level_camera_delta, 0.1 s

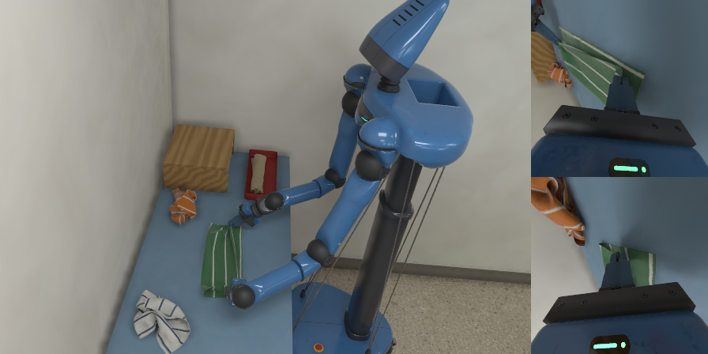R -28 1378 1532, -77 64 1, 64 77 -2, 3. L 3 1381 1178, -13 68 72, -2 73 -69, 2. Base. Camera 2245, 5 59 81, 100 -9 0

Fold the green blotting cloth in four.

R500499501501500500510 L500500499500500500499 B500500500
